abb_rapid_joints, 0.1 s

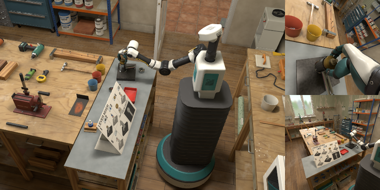R joints 45 11 77 -11 -89 30, 614 -378 137, -1 0 -100, 78 -62 -1, 42, tips 15 18 124, 24 76 125, 6 75 125, -10 40 61, -21 40 55. Torso joints 371. Base. Camera 431 1444 1607, 0 -70 -72, -100 -3 2
MoveAbsJ [44.7,11.3,77.0,-10.9,-89.4,30.0], vmax, fine, tool0;
g_MoveTo 41.8;
Set_thumb [15.5,18.5,124.2];
Set_index [24.2,75.5,125.2];
Set_middle [6.2,75.0,124.9];
Set_ring [-9.6,40.0,60.5];
Set_little [-20.9,39.9,55.0];
Set_torso [371.1];
Set_base [0.0,0.0,0.0];

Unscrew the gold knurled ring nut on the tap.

MoveAbsJ [42.8,18.9,81.8,13.7,-87.2,4.4], vmax, fine, tool0;
g_MoveTo 26.8;
Set_thumb [15.5,35.5,121.2];
Set_index [23.2,65.5,124.2];
Set_middle [6.2,67.0,122.9];
Set_ring [-9.6,40.0,57.5];
Set_little [-20.9,39.9,53.0];
Set_base [0.0,-0.1,0.0];
